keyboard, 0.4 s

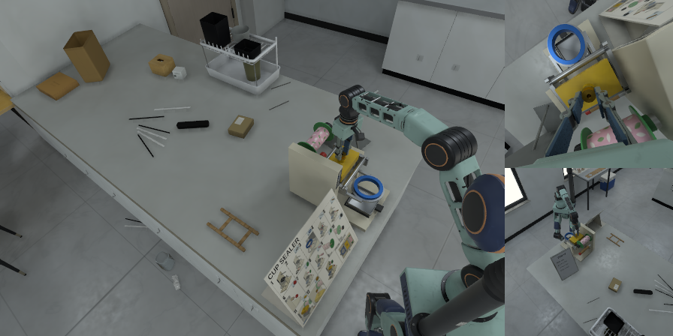R 254 968 812, 0 100 0, -81 0 -58, 29. Base. Camera 1243, -9 78 62, 99 11 0

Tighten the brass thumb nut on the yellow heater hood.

> a1 e48 l1 x15
